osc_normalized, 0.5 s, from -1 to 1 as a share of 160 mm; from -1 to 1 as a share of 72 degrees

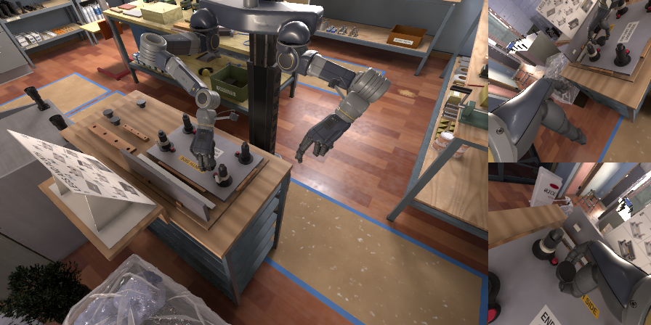R 548 82 935, 0 0 -100, 97 24 0, 41, tips 15 17 124, 24 74 125, 6 74 125, -10 43 56, -22 42 51. L 449 440 1068, 0 0 -100, -79 62 0, 96, tips 15 12 123, 23 -106 124, 6 -106 125, -10 -40 66, -22 -39 60. Base. Camera 1001 509 1605, -57 -34 -75, -48 88 -4

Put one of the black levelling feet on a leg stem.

[0.016, 0.058, 0.238, 0.005, -0.001, 0.093, 0.45, 0.000, 0.000, 0.000, 0.000, 0.000, 0.000, 0.000, 0.000, 0.000, 0.000, 0.000, 0.000, 0.000, 0.000, 0.000, 0.000, 0.000, 0.000, 0.000, 0.000, 0.000, -1.00, 0.000, 0.000, 0.000, 0.000, 0.000, 0.000, 0.000, 0.000, 0.000, 0.000, 0.000, 0.000, 0.000, 0.000, 0.000, 0.000, 0.000, 0.000]
